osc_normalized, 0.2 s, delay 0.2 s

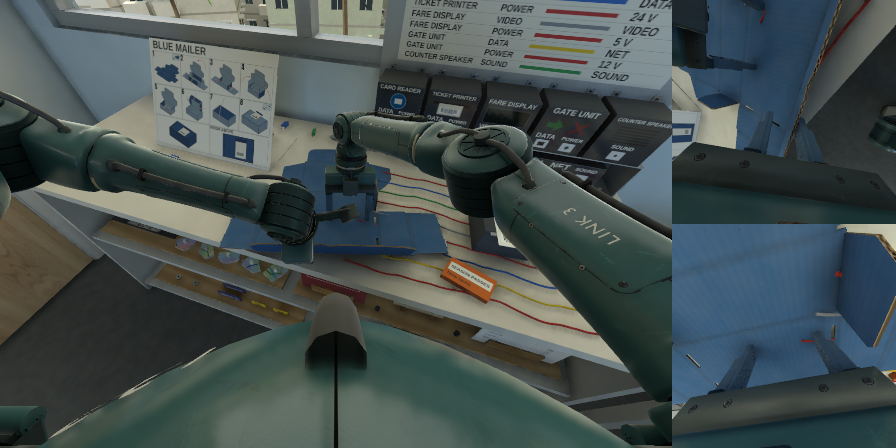R 545 -31 769, -27 0 -96, -1 -100 0, 80. L 428 62 825, 46 0 -89, -89 0 -46, 31. Base. Head 0 50. Camera 105 0 1256, 64 0 -76, 0 -100 0

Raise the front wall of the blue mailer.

[0.000, 0.000, 0.000, -0.003, 0.002, 0.007, -0.45, 0.091, 0.002, -0.057, -0.001, 0.056, 0.010, 0.46, 0.000, 0.000, 0.000, 0.000, 0.000]
